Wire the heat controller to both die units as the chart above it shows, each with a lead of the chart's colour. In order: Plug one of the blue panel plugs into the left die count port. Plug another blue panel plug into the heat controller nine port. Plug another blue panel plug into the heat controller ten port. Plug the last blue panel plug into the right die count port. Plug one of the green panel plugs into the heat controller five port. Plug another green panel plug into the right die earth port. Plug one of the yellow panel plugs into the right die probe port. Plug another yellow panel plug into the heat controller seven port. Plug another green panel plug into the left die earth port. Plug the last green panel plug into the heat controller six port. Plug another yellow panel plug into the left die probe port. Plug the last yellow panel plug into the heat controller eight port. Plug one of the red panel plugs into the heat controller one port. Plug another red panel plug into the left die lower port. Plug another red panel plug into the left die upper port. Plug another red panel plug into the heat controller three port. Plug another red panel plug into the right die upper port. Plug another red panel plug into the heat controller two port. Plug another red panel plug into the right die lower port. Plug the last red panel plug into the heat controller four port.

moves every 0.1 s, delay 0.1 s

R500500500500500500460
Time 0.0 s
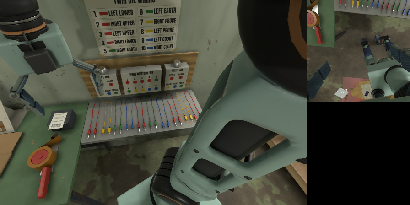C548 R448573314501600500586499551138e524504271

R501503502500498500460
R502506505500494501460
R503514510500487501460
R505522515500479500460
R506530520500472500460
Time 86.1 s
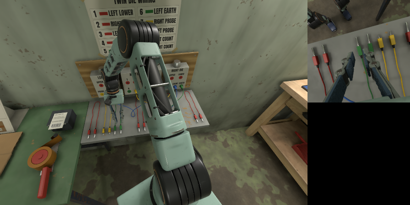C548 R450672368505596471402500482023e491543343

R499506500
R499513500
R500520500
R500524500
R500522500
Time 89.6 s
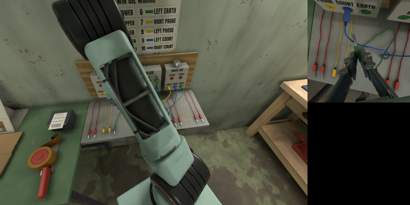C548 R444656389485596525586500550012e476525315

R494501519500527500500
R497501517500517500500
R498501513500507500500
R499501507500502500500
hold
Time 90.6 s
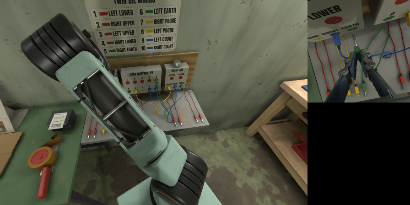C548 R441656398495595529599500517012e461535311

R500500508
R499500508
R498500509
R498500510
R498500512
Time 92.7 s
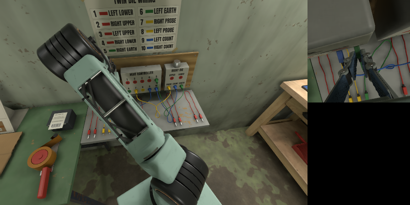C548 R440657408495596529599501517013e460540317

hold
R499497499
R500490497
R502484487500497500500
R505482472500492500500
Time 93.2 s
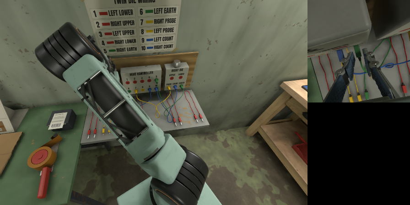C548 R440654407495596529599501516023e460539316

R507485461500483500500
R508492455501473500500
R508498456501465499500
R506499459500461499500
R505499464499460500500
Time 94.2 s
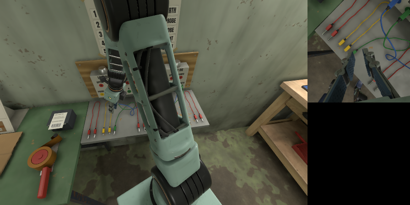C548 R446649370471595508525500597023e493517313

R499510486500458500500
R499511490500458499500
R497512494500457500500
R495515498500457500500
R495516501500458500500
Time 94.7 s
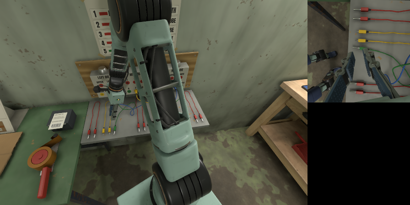C548 R446654362475596484446500584023e495522324

R494517501501458500500
R495519500501458500500
R495520499501459500500
R495520500500463501500e483522513
R496518500500471500500e485518509
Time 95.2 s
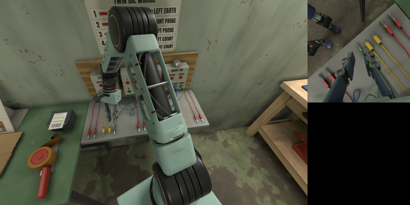C548 R443664363495596471402501520023e488536336

R498515500501479500500e490513506
R499512500501488501500
R499508500501494500500
hold
hold
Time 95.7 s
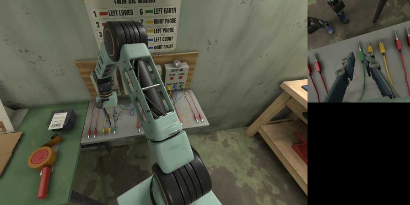C548 R442672363505596471401501484023e483543339

hold
hold
R500502503500502501500
R501506507500504502500
R501512509499505501500
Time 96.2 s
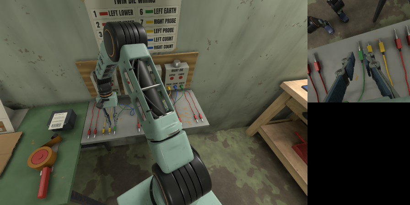C548 R442673364504596471401500486023e483543339

R500518509499505500500
R500521506500504500500
R500520503
R500517500
R500514500
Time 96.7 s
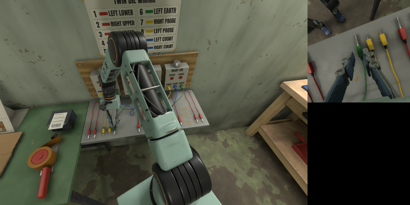C548 R442682367502595470400499492023e482550344

R500508500
R500505500500500500477
hold
hold
hold
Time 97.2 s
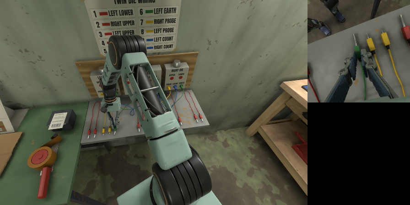C548 R442686367502595470400499492012e482553346

hold
hold
R500499500
R500493500500501500500
R500486500500504500500
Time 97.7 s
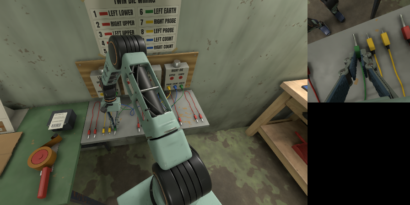C548 R442685367502595470400499492012e482553345

R501475500500513500500
R503467500499522500500
R506463500499530500500
R509462500499536500500e518465479
R511464501499539500500e517465476
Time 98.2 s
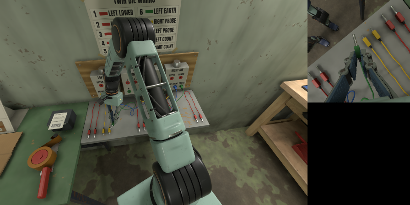C548 R444669367490596472405499531012e488541340

R512467501499539500500e517468475
R513471503499539500500e515472474
R513475505499539500500
R513478507499540500500
R513483509499540500500
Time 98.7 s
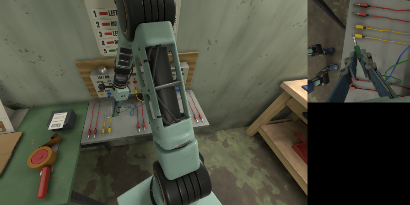C548 R450653369473595487452499588012e497523326

R513487511499541500500
R512491512499540499500
R511495513499540499500
R511499515499541500500
R511501517500541500500
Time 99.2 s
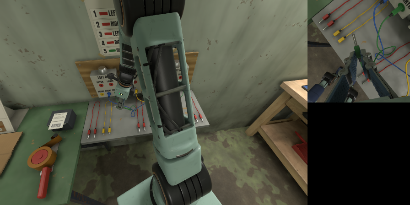C548 R457647375472596508528500596012e499516315

R511501518500541500500
R511501520500541499500
R510502523499539499500e467507493
R508506526499539500500e461514498
R507512528500536500500
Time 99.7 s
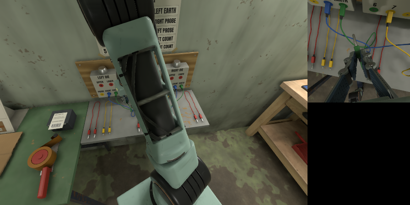C548 R463648387485596525586500550012e488517310

R504517528501527499500
R501519527501516500500
R499516521500508500500
R499510514
R499504506
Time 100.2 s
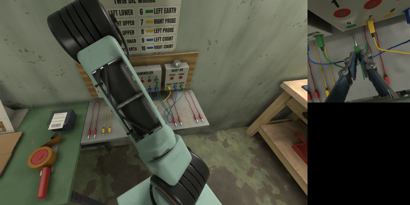C548 R464656400496596529599499516012e472528316

hold
hold
R500499503500500501500
R499499507
R499500508500500501500
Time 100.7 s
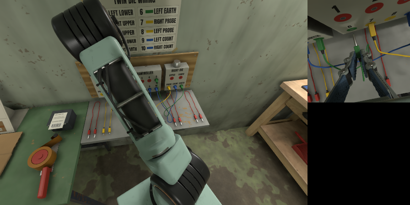C548 R463656402495596529599500517012e472529318

R499500508
R498500510
R498500510
R498500511
R499500511
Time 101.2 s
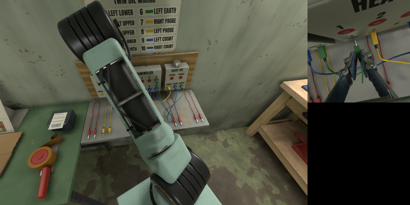C548 R462657407495596529599500516012e472532321

R498500513
R498500514
R498500515
R497500518
R497500518
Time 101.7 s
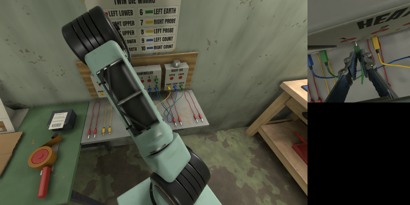C548 R462656411495596527599500516012e471534324

R499500513
R500499503504500501500
R501499499
R501499498
hold
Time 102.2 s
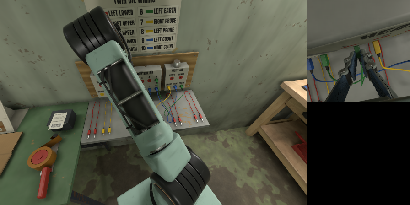C548 R462657411495596529599501517012e472535323

hold
R500499500500500500500
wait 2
R500500499
R500500499501500500511
hold
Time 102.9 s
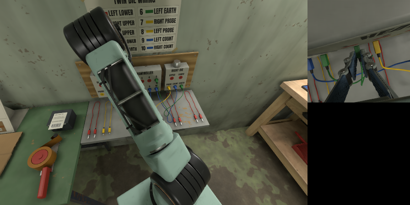C548 R462657411495596528599501517012e472535324

hold
hold
R500497499
R501490497
R503484490500498500500
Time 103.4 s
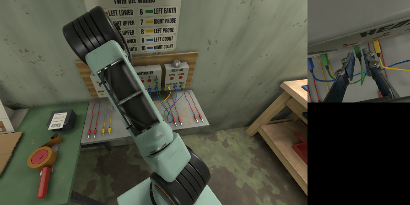C548 R462657411495596529599500517023e472534323

R505481476501493500500
R505484463501485500500
R503491457500474500500
R500498457500465499500
R496500460500461499500
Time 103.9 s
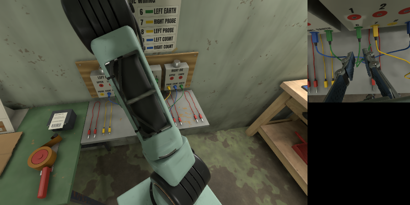C548 R464649397488595528592500539023e483522315

R492499464499460500500
R490499468499460500500
R489501471500460500500e516498504
R487502474500459500500
R485504476499458500500
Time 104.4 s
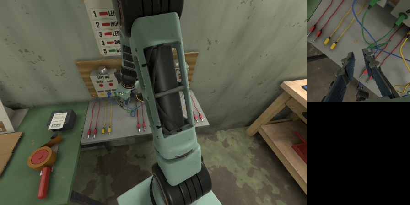C548 R460649377473595513541499591023e498516314

R484507480499458500500
R482509483500457500500
R481511487500458501500
R481512491500459501500
R481514496500459500500
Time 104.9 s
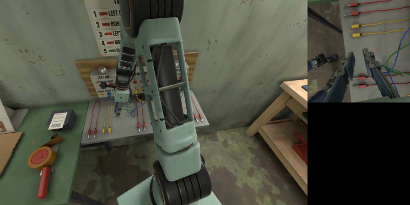C548 R451653366473595488462500592023e499521323

R479515498500458500500
R479517498501459500500e479526521
R479518497501459501500e476527517
R480519497501460501500
R483519498501464500500
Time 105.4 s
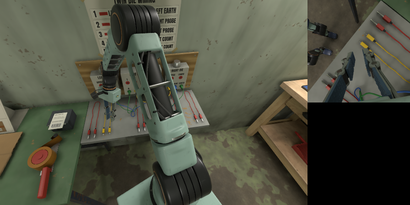C548 R440662364489595472407501537023e489535336

R487518498501469500500
R491516499501477500500
R496513500500486500500
R499509500500493501500
hold
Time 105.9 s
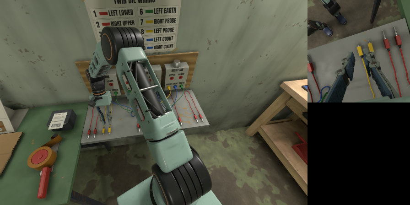C548 R434671364505595470401501486023e480547341

hold
hold
hold
R500506500
R500513500
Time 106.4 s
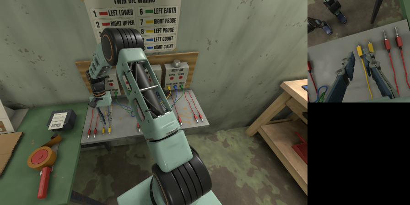C548 R433672364505595470401500484023e480547341

R499520500
R499524500501500500500
R500523500
R500519500
R500512501
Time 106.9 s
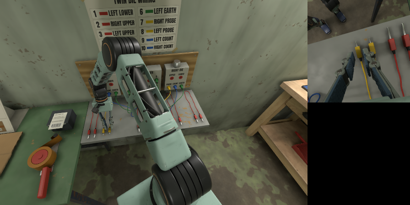C548 R433683364505595471401500483023e478553344

R500507500500500500477
hold
hold
hold
hold
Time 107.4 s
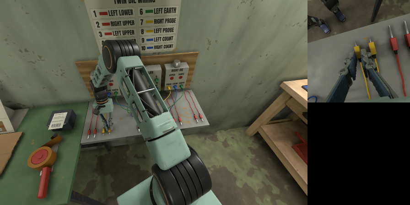C548 R433686364505595471401500483012e477556345

hold
hold
R501495500500502500500
R501488501500507500500
R501481503500516500500
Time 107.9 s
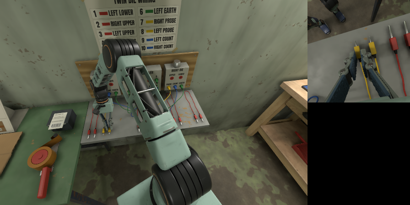C548 R434684364505596471401500486012e478555344

R500477505499525500500
R499475510499532500500
R498474516499537500500e511479492
R497476519499538500500e509481491
R495478519499538500500e507483490
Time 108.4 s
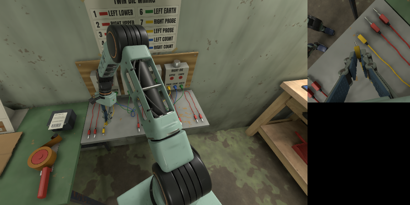C548 R433672369488596473409500541012e484545341

R495480519499539500500
R494481518499539500500
R494483517500538500500
R493485516500539500500
R493487513500540500500
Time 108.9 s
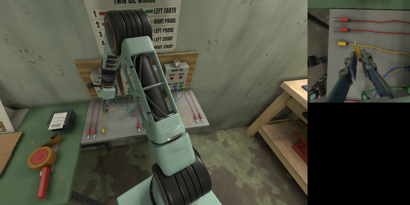C548 R429661379473595488460500592012e486536335

R493489510499540499500
R493492507499539499500
R493495505500540500500
R493498501500540500500
R493499498499540500500e468497468
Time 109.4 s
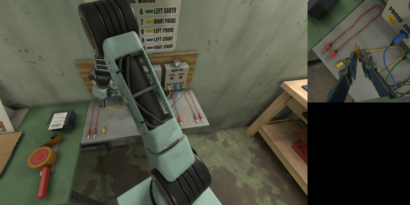C548 R426657384472595510535500594012e480529324

R493501499499541499500e462503466
R492501504500540499500e460510468
R492502511500540499500
R491502517500538499500
R492501522500531500500
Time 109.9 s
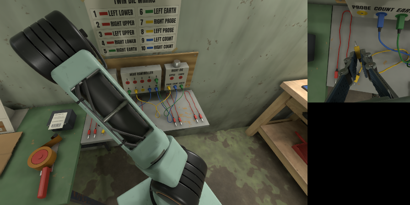C548 R422656387487596526590500545012e461532308

R494501524500523500500
R497501520500513500500
R497501514
R499500508
R500500502500500501500
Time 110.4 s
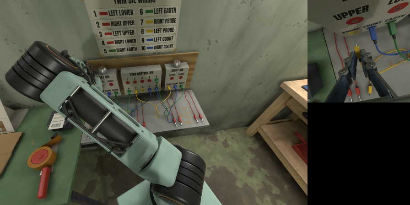C548 R419656397495596529599500517012e450544307

hold
hold
R500499505
R499499510501500500500
R499500511
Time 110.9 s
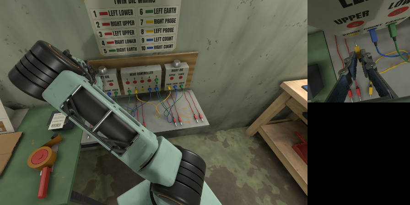C548 R419656398495595529599500517012e450544308

R499500510
R499500509
R499500509
R499499509
R499499511
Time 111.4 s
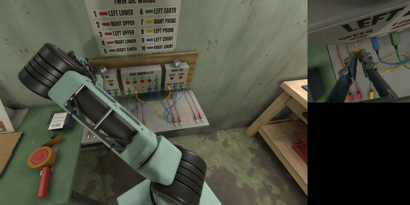C548 R418656403495596529599500517012e450547311

R498499512
R498500513
R498500512
hold
R500500503
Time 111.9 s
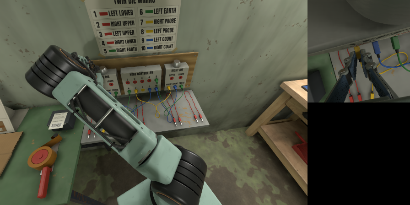C548 R417656406495596528599500517012e450549314

R501500499
R501499498
hold
hold
R500499500
hold
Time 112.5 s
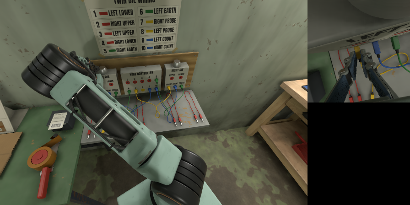C548 R418656405494595530599500517012e450548312

hold
hold
R500500499500500500511
hold
hold
R500500500
